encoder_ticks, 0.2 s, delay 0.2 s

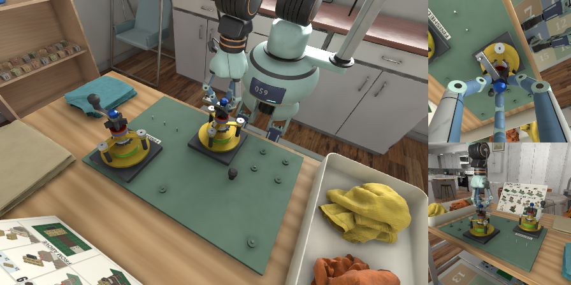R joints 8 13 124 2 35 -128, 372 -52 192, 0 0 -100, -49 87 0, 34, tips 0 -25 147, 22 12 146, -22 13 147. Torso joints 281. Base. Camera 821 136 553, -60 -27 -75, -49 87 8
2136,2200,3458,2067,2446,588,34,0,-25,147,22,12,146,-22,13,147,281,0,0,2048

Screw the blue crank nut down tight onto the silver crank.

2136,2201,3458,2068,2447,146,23,0,-19,147,18,10,146,-17,10,147,281,0,0,2048
